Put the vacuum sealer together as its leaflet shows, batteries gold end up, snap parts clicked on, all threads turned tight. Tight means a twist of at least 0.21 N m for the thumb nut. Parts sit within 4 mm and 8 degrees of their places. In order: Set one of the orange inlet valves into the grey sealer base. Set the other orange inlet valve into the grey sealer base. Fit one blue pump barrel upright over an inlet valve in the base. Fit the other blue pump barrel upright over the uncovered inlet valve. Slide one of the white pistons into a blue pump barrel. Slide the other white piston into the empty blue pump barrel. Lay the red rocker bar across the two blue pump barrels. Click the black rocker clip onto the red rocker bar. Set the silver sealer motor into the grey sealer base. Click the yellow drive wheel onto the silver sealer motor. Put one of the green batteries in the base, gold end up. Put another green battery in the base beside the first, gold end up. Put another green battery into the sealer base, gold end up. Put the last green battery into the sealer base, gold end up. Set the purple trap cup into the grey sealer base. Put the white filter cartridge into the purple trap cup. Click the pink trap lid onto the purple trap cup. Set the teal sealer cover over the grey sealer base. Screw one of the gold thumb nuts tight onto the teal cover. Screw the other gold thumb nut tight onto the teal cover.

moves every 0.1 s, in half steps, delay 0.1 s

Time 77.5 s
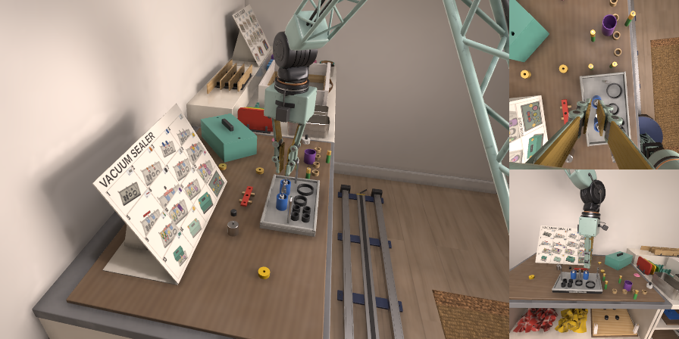C533 R522633460500600500591500459026e559478373

R394516483500476500500
R395528481500476500500
R411536484500478500500
R447548490499482502500
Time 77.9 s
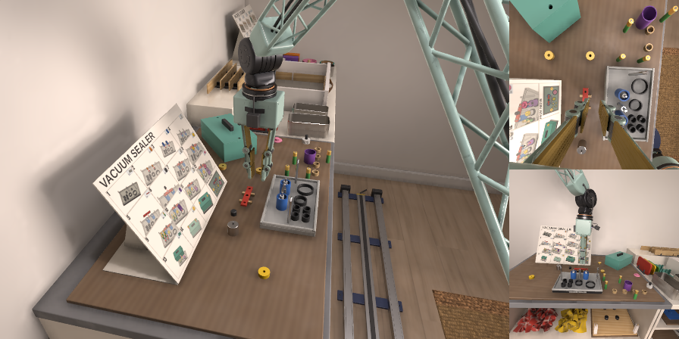C533 R501638456501600500597499474026e547483373

R476558497499488504500
R496550499
R500536500
R500520500501500502500
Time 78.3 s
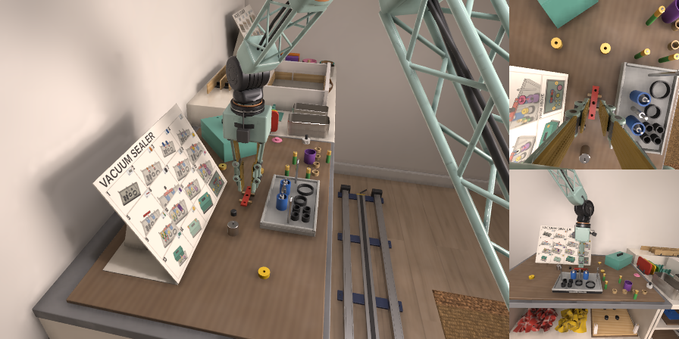C533 R498647456501600499598499480026e543487377

R500510500
R501504498
hold
hold
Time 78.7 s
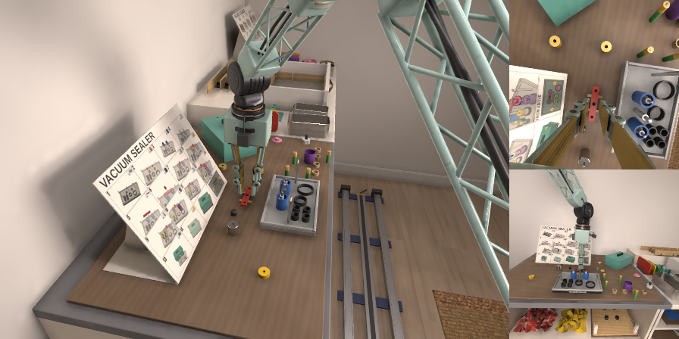C533 R498649456500600500598500480026e543488378

hold
R500506500
R500512500
R500516500
R500516500
